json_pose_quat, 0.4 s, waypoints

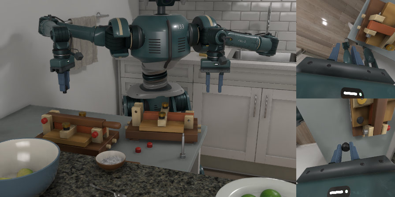R 234 -472 180, 0 -1 -100, 86 -52 0, 24. L 399 101 168, 0 0 -100, -37 -93 0, 35. Base. Camera 1537 -494 543, -91 26 -31, 27 96 -1
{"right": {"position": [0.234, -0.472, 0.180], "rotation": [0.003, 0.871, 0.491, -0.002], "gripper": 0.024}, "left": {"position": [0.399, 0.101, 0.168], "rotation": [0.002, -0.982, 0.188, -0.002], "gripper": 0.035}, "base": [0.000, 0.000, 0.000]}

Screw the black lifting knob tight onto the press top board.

{"right": {"position": [0.250, -0.408, 0.195], "rotation": [0.002, 0.647, 0.762, -0.002], "gripper": 0.000}, "left": {"position": [0.399, 0.100, 0.168]}}
